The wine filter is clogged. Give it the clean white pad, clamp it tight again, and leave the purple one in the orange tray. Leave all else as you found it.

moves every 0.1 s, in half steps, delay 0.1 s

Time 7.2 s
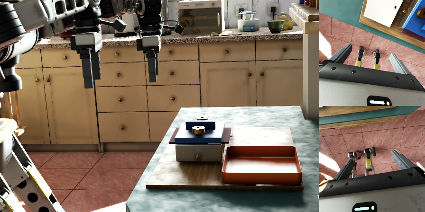C514 R455563582500600500495500400110e418520521 L493573646500600500495500400110e460518710

hold
B505500504
B517500513
B533501524
L506504503 B546501533
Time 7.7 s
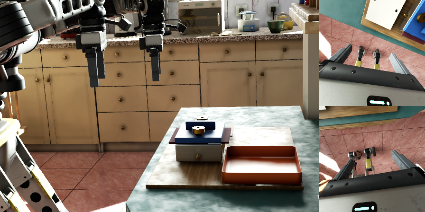C514 R461562584500600500498500400110e423520521 L497573649500600500498500400110e461518711

R506502503 B553502539
B554502540
B549502537
B538501529
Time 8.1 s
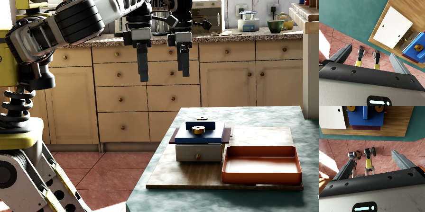C514 R490563595500600500509500400110e458519528 L519573664500600500509500400110e475518721

B523500518
R494498497 L496496496 B508500505
B499500491
B496500478
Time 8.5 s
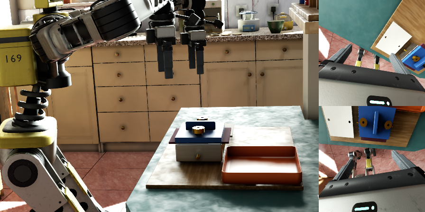C514 R501563600500600500514500401110e477519533 L526573669500600500514500401110e482518726

B497500466
R501500499 B498500454
R500500497 L501500499 B498501444
B497501436
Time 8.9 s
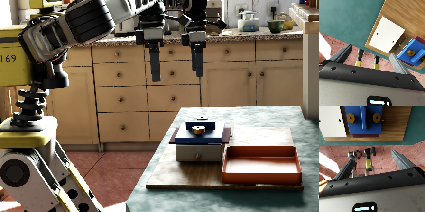C514 R494563589500600500502500400110e464520527 L527573655500600500502500400110e488518719

B497500430
B497500426
B496500425
B496500427
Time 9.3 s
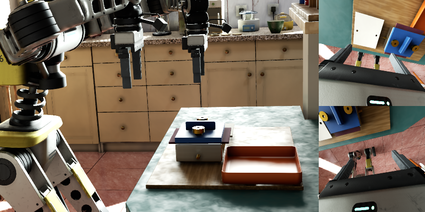C514 R479563572500600500480500402110e437520518 L526573629500600500480500402110e501518700

L499500499 B496500431
R500500500 B497501436
B497501444
L500500503 B498500455
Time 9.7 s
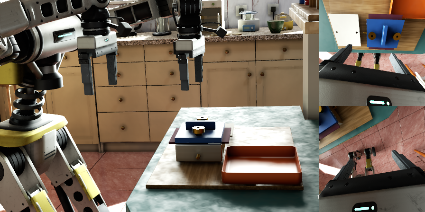C514 R461563559500600500461500408110e408520515 L519573605500600500461500408110e509518679

B498500467
R501500501 L501500501 B499500479
L503500503 B500500491
L503500503
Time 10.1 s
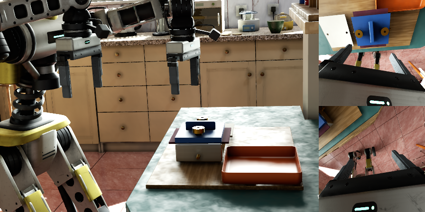C514 R452563555500600500452500412110e393520516 L514573596500600500452500412110e512518668

R503500500
hold
hold
hold
L509512508500512500485
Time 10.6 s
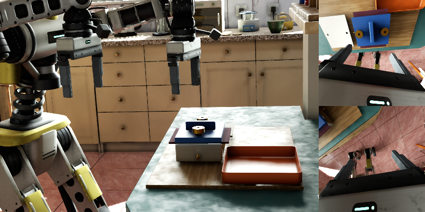C514 R453563555500600500453500412110e394520516 L515573596500600500453500412110e512518668

L519526521500528500460
L530544532500544500468
L537556539500556500472
L536558538500558500500
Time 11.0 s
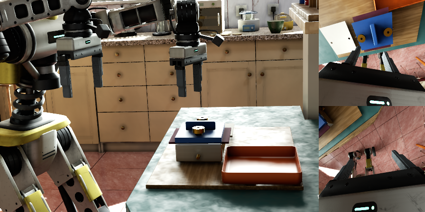C514 R453563555500600500453500412110e393520516 L520580601500600500432500427050e515524674

L530556532500552500500
L519548518500534500500
L506538506500516500500
L500520500
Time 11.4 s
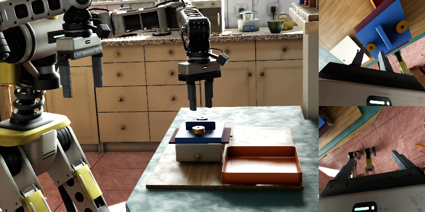C514 R453563555500600500453500412110e393520516 L525591606500600500412500452041e516530678

L500506500
L500500500
hold
L500502500
L501512499
L503524500
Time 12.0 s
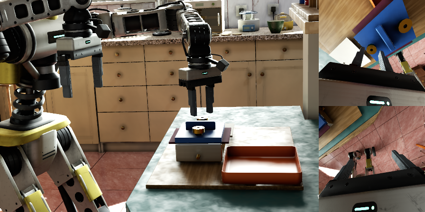C514 R453563555500600500453500412110e393520516 L525594607500600500412500453041e516531677

L501530501
L500528500
L499516499
hold
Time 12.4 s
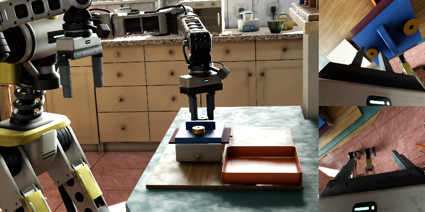C514 R453563555500600500453500412110e393520516 L526599607500600500412500453041e516533677

hold
L500500500500500500460
L500500500500500500460
L500500500500500500469
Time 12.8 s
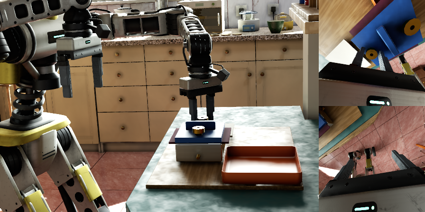C514 R453563555500600500453500412110e393520516 L526600607500600500412500453031e516533677

hold
L500500500500494500500
L500500500500454500500
L500500500500412500500e500494497
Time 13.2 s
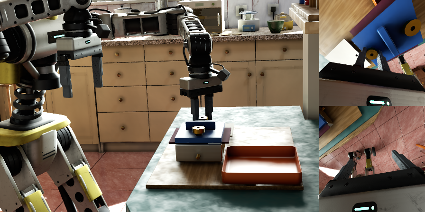C514 R453563555500600500453500412110e393520516 L526600607500600500415500447031e516533677

L500500500500394500500
L500500500500390500500
L500500500500388500500
L500500500500388500500
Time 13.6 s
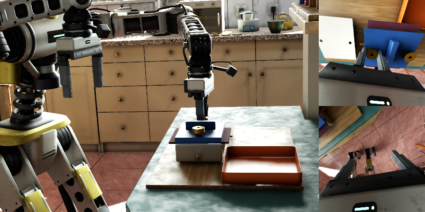C514 R453563555500600500453500412110e393519516 L526600607500600500478500402031e516532677

L500500500500390500500e500490494
L500500500500390500500
L500500500500390500500
L500500500500390500500
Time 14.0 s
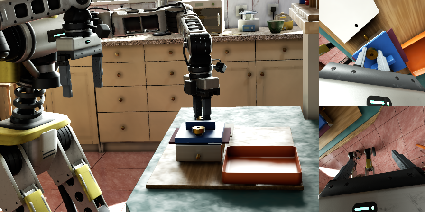C514 R453562555500600500453500412110e393519515 L526600607500600500558500418031e516531677

L500500500500388500500
L500500500500388500500
L500500500500390500500
L501500499500390500500e499490496
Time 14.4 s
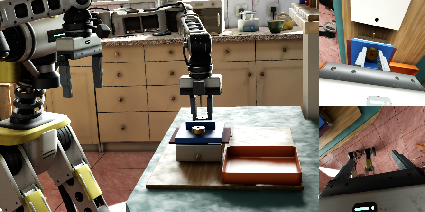C514 R453563555500600500453500412110e393519515 L525600607500600500599500488031e516531677

L501500499500388500500
L501500499500388500500
L501500499500390500500
L501500499500390500500
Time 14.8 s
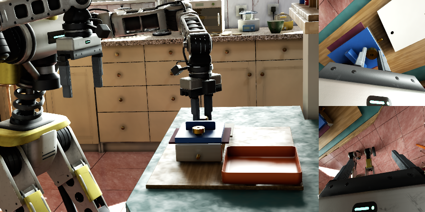C514 R453562555500600500452500412110e393520516 L525600607500600500576500566031e516529676

L501500499500390500500
L501500499500388500500
L501500499500388500500e499488496
L501500499500390500500
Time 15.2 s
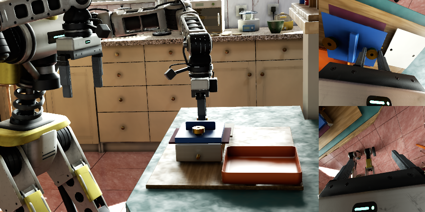C514 R453562555500600500453500412110e393520516 L525599607500600500502500600031e516529676

L501500499500390500500
L500500500500388500500
L500500500500388500500
L500500500500398500511
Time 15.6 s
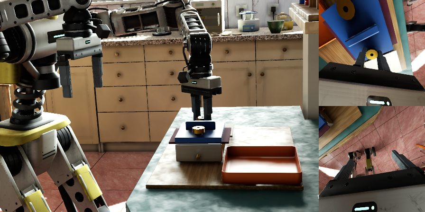C514 R453563555500600500453500412110e393519516 L525599607500600500420500561031e515526676

L500500500500436500500
hold
hold
L500500500500508500500
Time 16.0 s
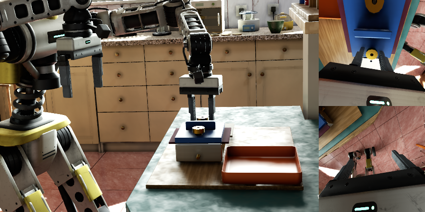C514 R453563555500600500453500412110e393519516 L525599607500600500407500536042e515526676

L500500500500546500500
L500500500500588500500e500500497
L500500500500606500500
L501498499500610500500
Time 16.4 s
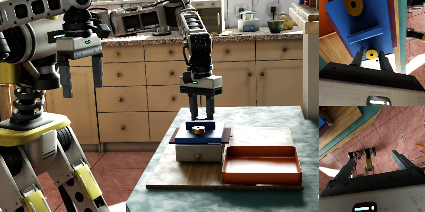C514 R453563555500600500452500412110e393520516 L525599607500600500431500572042e515526676

L500500500500612500500
L500500500500610500500
L499500501500610500500
L500500500500610500500
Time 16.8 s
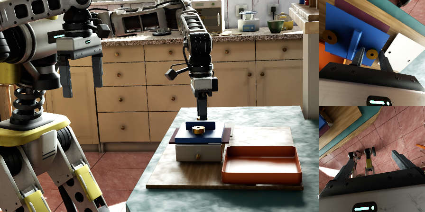C514 R453562555500600500452500412110e393520516 L525599606500600500507500600042e515528676

L500500500500610500500
L500500500500610500500
L500500500500612500500e500500500
L500500500500612500500
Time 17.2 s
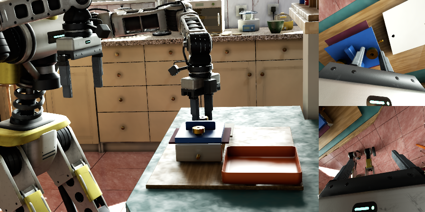C514 R453563555500600500453500412110e393520516 L525599606500600500579500562042e516530676

L500500500500610500500
L500502500500610500500
L501500501500610500500
L500500500500610500500
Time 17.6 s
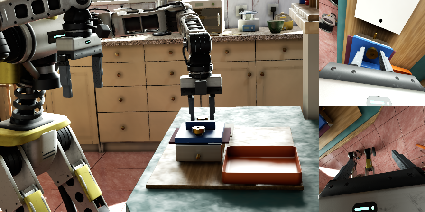C514 R453563555500600500453500412110e393519516 L525599606500600500599500483042e516530676

L500500500500610500500
L500500500500612500500
L500500500500612500500e500500500
L500500500500610500500
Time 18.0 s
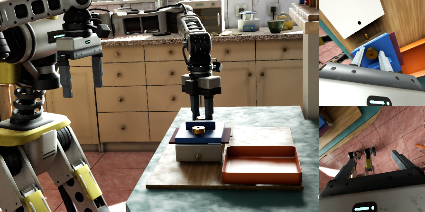C514 R453563555500600500453500412110e393519516 L525599607500600500553500415042e516532677

L500500500500610500500
L500500500501610501500
L500500500500610500500
L500500500500610500500
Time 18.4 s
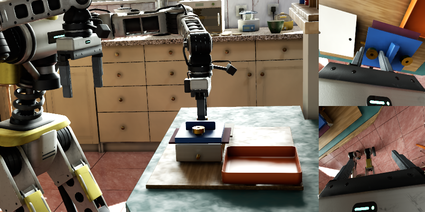C514 R453563555500600500452500412110e393520516 L526599606500600500473500404042e516532677

L500500500500610500500e500496497
L500500500500604500500
L500500500500566500500
hold
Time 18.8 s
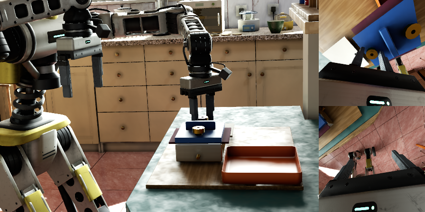C514 R453562555500600500453500412110e393519516 L525599607500600500414500450042e516532677

hold
hold
L500500500500500500460
L500500500500500500460
L500500500500500500463
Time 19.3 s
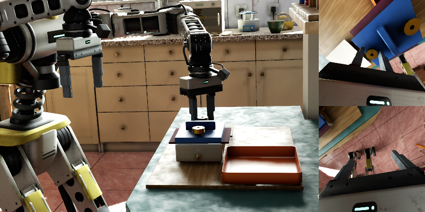C514 R453563555500600500453500412110e393519516 L526599607500600500412500453037e516533677

hold
L500500500500474500500
L500500500500430500500
L500500500500400500500
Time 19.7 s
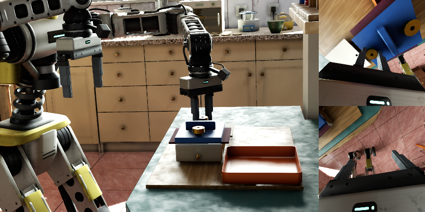C514 R453563555500600500453500412110e393519516 L525599607500600500415500447031e516533677

L500500500500392500500
L500500500500390500500
L500500500500390500500
L501500499500390500500e499490499
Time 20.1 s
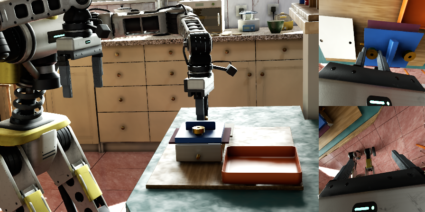C514 R453563555500600500453500412110e393519516 L526599607500600500478500402031e516533677

L501500499500388500500
L501500499500388500500
L501500499500390500500
L500500497500390500500
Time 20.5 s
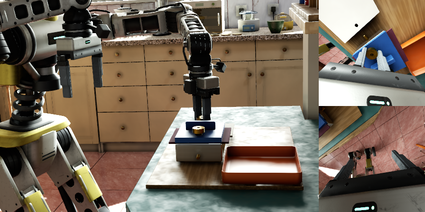C514 R453562555500600500453500412110e393520516 L526599607500600500558500418031e516531677

L500500497500388500500
L501500499500388500500
L501500499500390500500
L501500499500390500500e500492494
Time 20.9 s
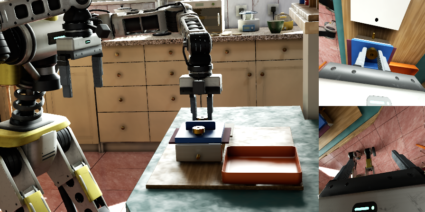C514 R453562555500600500453500412110e394520516 L525599607500600500599500488031e516531677

L500500497500390500500
L500500497500388500500
L501500499500388500500
L501500499500390500500e499490499
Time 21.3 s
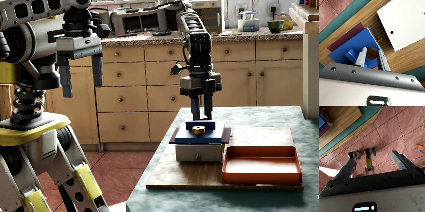C514 R453562555500600500453500412110e393519516 L525599607500600500576500566031e516529676

L501500499500390500500
L501500499500390500500
L501500499500388500500
L501500499500388500500
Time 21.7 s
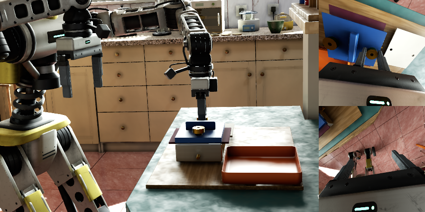C514 R453563555500600500453500412110e393519516 L525599607500600500503500600031e516528676

L501500499500390500500
L501500499500390500500
L501500499500390500500e497484497
L501500499500414500511
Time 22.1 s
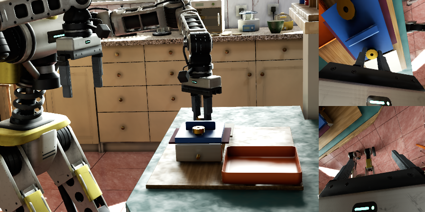C514 R453562555500600500453500412110e393519516 L525599607500600500428500569031e515527676

L501500499500458500500
hold
hold
L499500501500526500500
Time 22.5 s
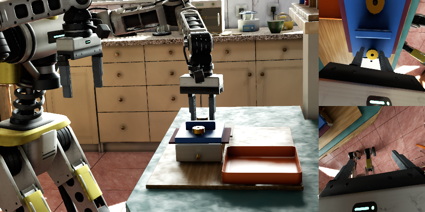C514 R453563555500600500452500412110e393519516 L526599606500600500407500536042e515525675

L499500501500570500500
L500500500500600500500
L499500499500608500500
L500500500500610500500
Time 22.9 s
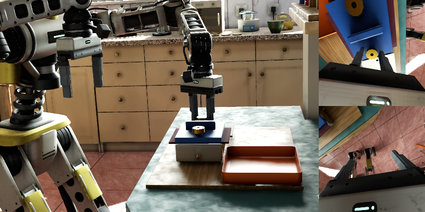C514 R453562555500600500453500412110e393519516 L525599606500600500431500573042e515526676

L500500500500612500500
L500500500500610500500
L500500500500610500500
L500500500499610499500
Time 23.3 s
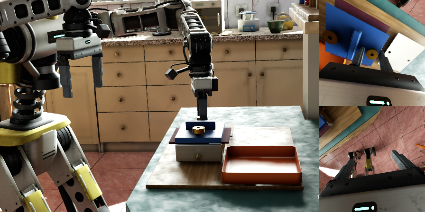C514 R453563555500600500453500412110e393519516 L525599606500600500507500600042e516528676

L500500500500610500500
L500500500500610500500e500500500
L501500499500612500500
L500500500500612500500
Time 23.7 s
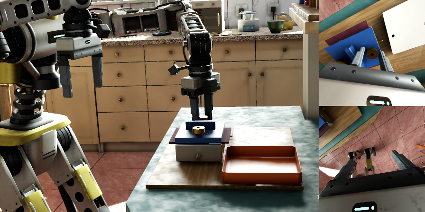C514 R453562555500600500453500412110e393519516 L525599606500600500579500562042e516529676

L500502500500610500500
L501500501500610500500
L500500500500610500500
L500500500500610500500
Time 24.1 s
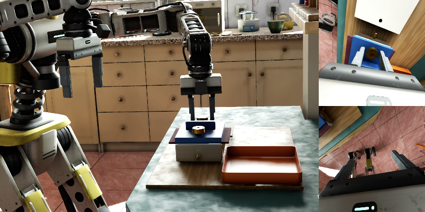C514 R453563555500600500453500412110e393519516 L526599606500600500598500483042e516531676

L500500500500610500500
L500500500500610500500e500500500
L500500500500612500500
L500500500500612500500
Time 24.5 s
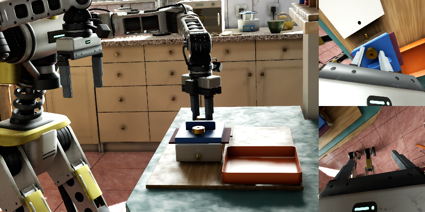C514 R453563555500600500452500412110e393520516 L526599606500600500554500416042e516532677

L500500500501610501500
L500500500500610500500
L500500500500610500500
L500500500500610500500e500498497
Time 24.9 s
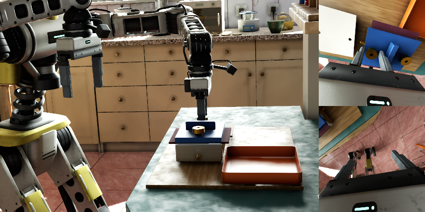C514 R453563555500600500452500412110e393520516 L526599606500600500473500404042e516533677

L500500500500610500500
L500500500500586500500
L500500500500542500500
hold
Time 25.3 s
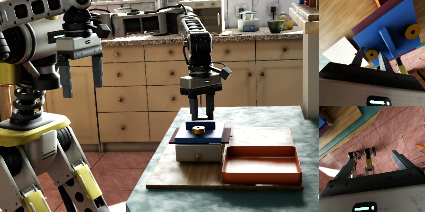C514 R453563555500600500453500412110e393520516 L526599606500600500414500449042e516533677

hold
L500500500500500500460
L500500500500500500460
L500500500500500500469
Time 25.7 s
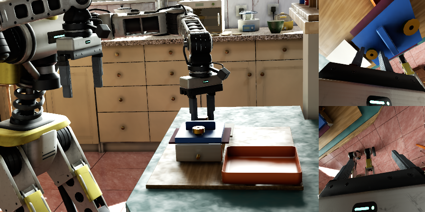C514 R453563555500600500453500412110e393520516 L526599606500600500412500453031e516533677

hold
L500500500500492500500
L500500500500454500500
L500500500500412500500
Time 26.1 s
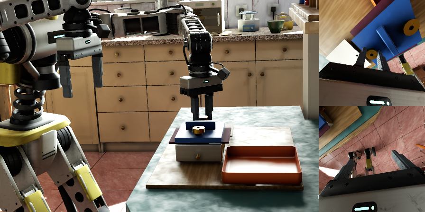C514 R453563555500600500453500412110e393520516 L526599606500600500413500451030e516533677

L500500500500392500500
L500500500500390500500
L497500500500390500500e500490494
L499500499500390500500
